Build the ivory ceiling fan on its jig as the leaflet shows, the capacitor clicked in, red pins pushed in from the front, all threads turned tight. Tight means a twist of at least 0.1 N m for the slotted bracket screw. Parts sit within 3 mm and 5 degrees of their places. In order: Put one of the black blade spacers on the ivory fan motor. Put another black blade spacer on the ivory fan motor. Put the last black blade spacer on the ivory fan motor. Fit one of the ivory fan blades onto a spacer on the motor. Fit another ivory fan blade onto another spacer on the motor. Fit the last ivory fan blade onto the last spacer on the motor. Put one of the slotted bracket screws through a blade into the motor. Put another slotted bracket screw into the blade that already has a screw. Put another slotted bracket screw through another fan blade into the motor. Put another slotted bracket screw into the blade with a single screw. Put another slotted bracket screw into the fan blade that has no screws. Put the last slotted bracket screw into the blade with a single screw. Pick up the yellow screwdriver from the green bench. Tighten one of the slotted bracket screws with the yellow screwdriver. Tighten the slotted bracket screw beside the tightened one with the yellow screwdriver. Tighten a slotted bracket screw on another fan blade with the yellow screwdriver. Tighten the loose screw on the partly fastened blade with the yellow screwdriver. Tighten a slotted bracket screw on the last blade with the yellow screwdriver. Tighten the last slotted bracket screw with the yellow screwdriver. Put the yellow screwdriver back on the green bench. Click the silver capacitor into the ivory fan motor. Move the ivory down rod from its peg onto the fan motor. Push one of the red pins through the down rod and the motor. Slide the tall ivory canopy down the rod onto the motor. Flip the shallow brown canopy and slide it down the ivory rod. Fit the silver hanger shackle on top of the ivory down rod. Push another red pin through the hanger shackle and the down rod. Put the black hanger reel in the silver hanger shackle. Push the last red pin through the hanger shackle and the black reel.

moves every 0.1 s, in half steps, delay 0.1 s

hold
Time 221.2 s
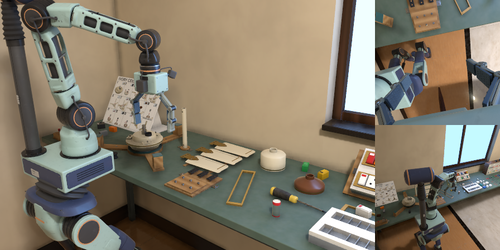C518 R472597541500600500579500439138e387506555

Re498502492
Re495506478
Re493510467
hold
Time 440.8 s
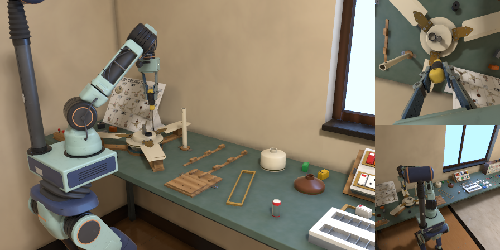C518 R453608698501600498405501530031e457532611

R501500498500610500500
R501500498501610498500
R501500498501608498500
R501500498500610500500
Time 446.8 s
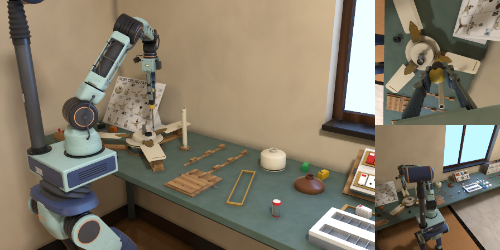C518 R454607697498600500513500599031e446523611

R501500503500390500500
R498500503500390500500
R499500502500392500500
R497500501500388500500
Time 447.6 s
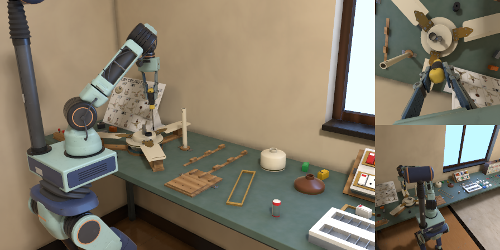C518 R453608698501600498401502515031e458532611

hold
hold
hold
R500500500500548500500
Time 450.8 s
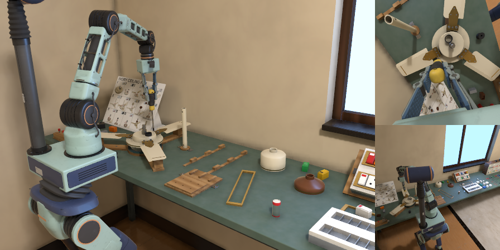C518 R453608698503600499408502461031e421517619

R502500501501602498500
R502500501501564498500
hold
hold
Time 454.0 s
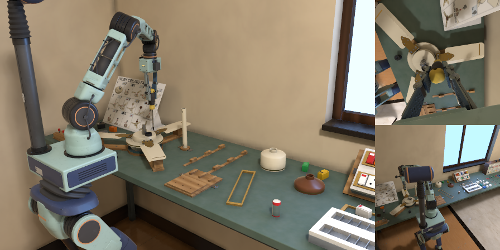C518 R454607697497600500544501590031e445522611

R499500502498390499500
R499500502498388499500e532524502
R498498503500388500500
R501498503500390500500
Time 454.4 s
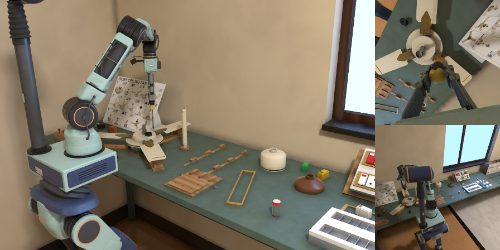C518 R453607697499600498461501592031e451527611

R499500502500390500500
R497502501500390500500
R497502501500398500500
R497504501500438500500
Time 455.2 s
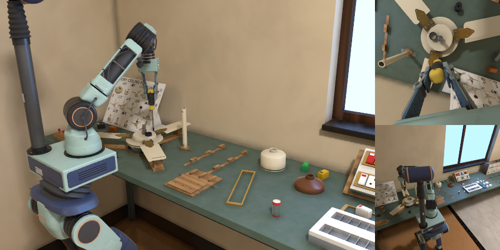C518 R453608698501600499401502515031e457531611

R500498500
R499496497
R498498499
R500504500
R500506500
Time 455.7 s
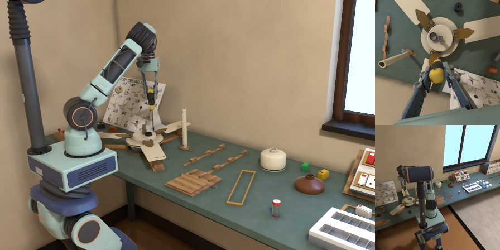C518 R453608697501600499401502515031e457531611

hold
hold
R502500501499546502500e494498506
R503500502499594502500
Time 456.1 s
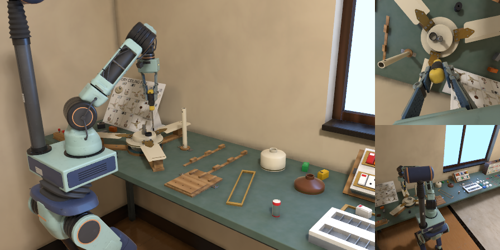C518 R453609697501600499401502515031e457531611

R502500501500608500500
R500500500500610500500
R501500498500612500500
R501500498500612500500e477482499
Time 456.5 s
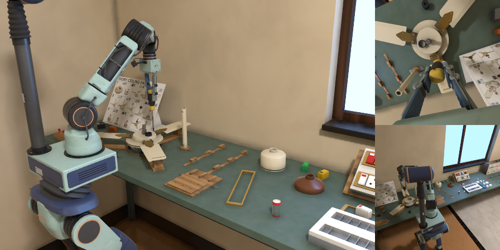C518 R454609698499600498448501586031e450526612

R501500498500610500500
R501500498500608500500
R498500499500610500500
R497500498501610498500
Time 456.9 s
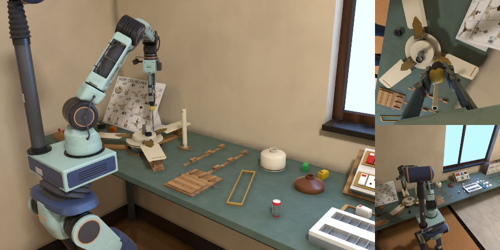C518 R454608697497600500519501598031e446524611

R498500499501610498500
R498500499500612500500
R500500500500612500500
R498500499500610500500e477488499
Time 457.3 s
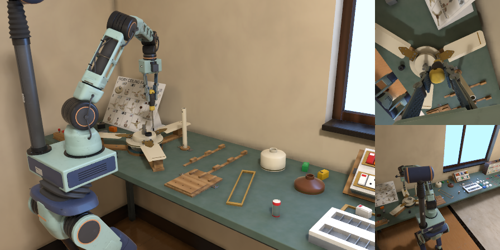C518 R453608697498600502591501542031e437519611

R497500501500612500500
R497500501500610500500
R497500501500610500500
R497500501500612500500
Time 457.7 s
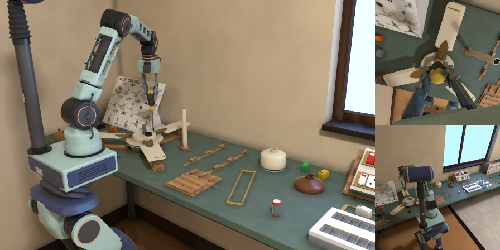C518 R453608697500600503592501460031e432516612

R499500502500610500500
R499500502502610501500
R499500502502610501500
R498500503500610500500
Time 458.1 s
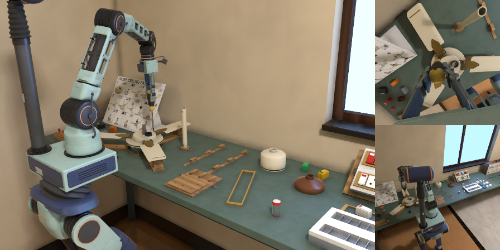C518 R453609697502600503531502405031e426516614

R499500504500610500500e488502511
R501500503500610500500
R502500501502610501500
R501500503503612499500
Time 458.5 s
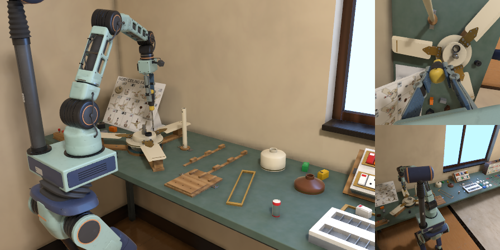C518 R453609698503600500450502413031e423516617

R501500503501612498500
R501500503500610500500
R503500502502610501500
R503500499503604499500
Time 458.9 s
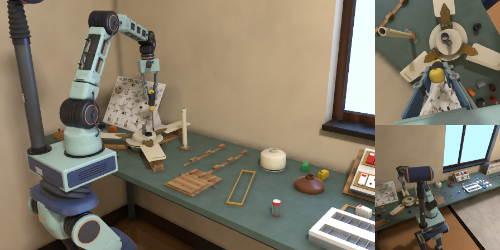C518 R453609698502600498402501479031e420517620

R500500500501564498500
R500500500501522498500
R502500501500504500500
hold
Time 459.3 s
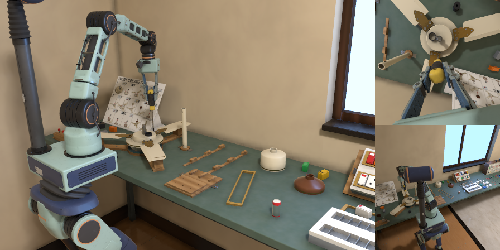C518 R453609698501600498402502519031e419517621

hold
R500494500
R498490499501492498500
R498492499501456498500
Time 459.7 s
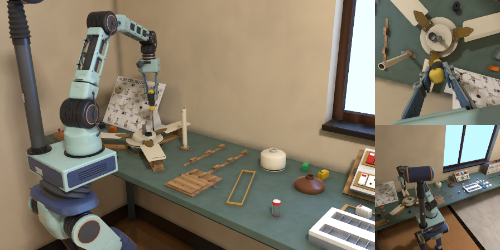C518 R453608698501600498402502518031e419517621

R498498499500416500500
R498500499500400500500e519498486
R498500499500396500500
R499498497500396500500
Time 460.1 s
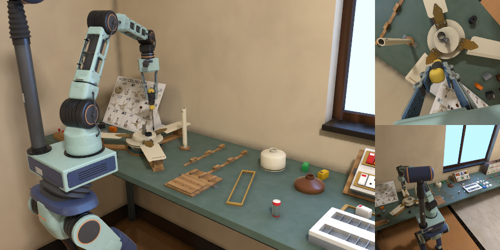C518 R453607698503600499409502458031e422516618

R497498498499396502500
R498500496499398502500
R499500497500396500500
R499500497500396500500
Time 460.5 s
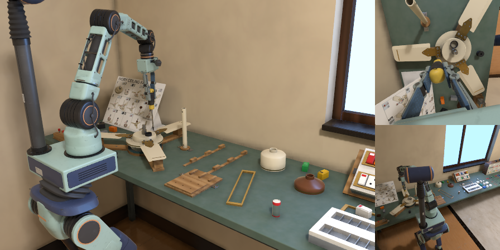C518 R452607697503600501466502406031e424516615

R501498498498394499500
R501500498498396499500
R501500498500396500500
R502500497500396500500
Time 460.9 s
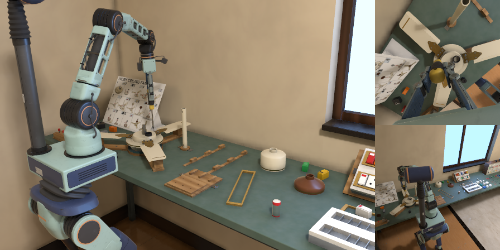C518 R452607697502600503544502410031e428516613

R502500497500396500500e528504490
R501500498500396500500
R501500498500404500500
R500504500500440500500
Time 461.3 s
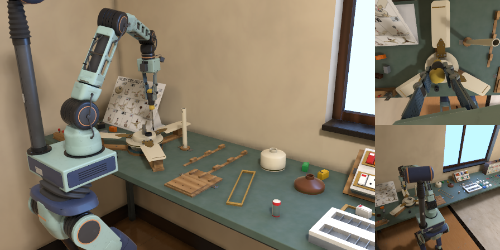C518 R453607696499600504595502468031e433517611

R500508500
R500506500498496499500
R500502500
hold
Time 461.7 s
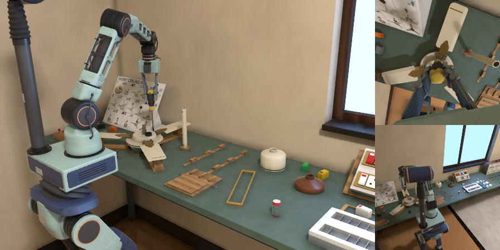C518 R453609697499600503599501486031e434517611

hold
R502500501500510500500
R502500501500524500500
R499500502500538500500
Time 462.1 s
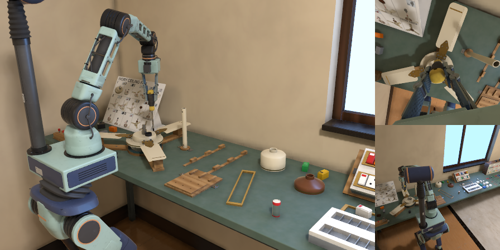C518 R453609697499600503598501480031e434517612

R497500501500550500500
R497500501500558500500
R499500502500558500500
R499500502502558501500
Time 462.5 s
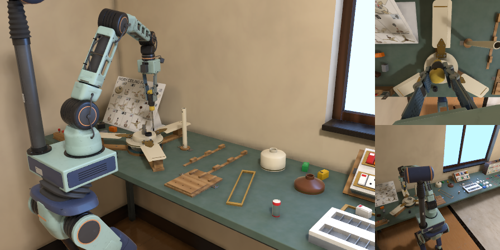C518 R453609697501600503583501445031e431516613

R499500502502558501500
R499500502502560501500
R500500500500488500500
hold
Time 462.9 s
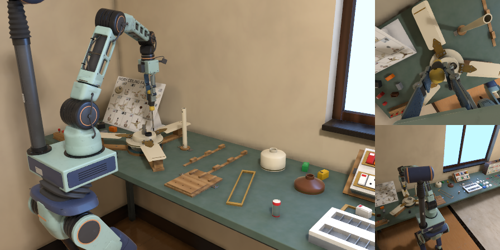C518 R453609697501600503557502418031e429516613

hold
hold
hold
R500500500498520499500
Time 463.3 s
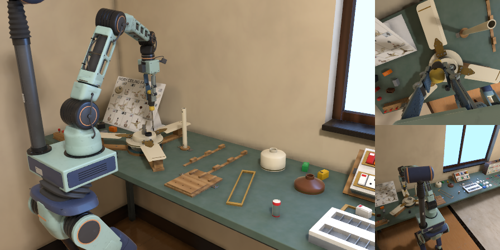C518 R453609697501600503569502427031e429516613

R500500500498536499500
R499498502500520500500
R500498500502498501500
R500492500
